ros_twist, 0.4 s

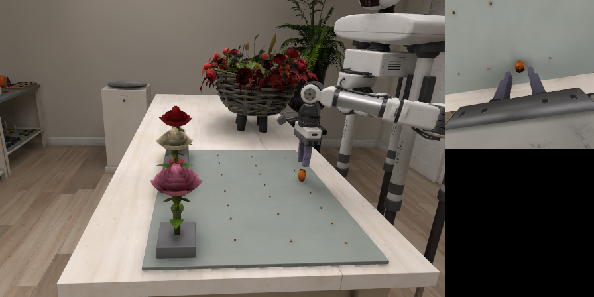R 513 141 983, 0 -1 -100, -16 -99 1, 34. Base. Camera 1086 1049 1381, -29 -90 -33, -95 30 4

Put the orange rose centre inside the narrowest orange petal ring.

twist: {linear: {x: -0.003, y: 0.002, z: -0.019}, angular: {x: 0.00, y: 0.00, z: 0.00}}
gripper: {position: 0.034}
cmd_vel: {linear: {x: 0.000, y: 0.000}, angular: {z: 0.000}}
